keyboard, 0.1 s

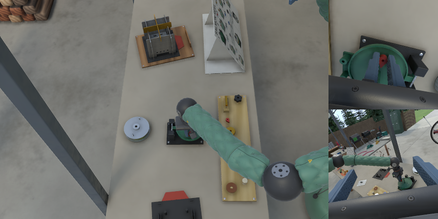R 334 923 1091, -74 7 -66, -66 12 75, 110. L -31 1404 785, 0 100 0, -100 0 3, 16. Camera 1484, -9 83 55, 99 10 0

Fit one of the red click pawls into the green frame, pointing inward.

L> f2 x4
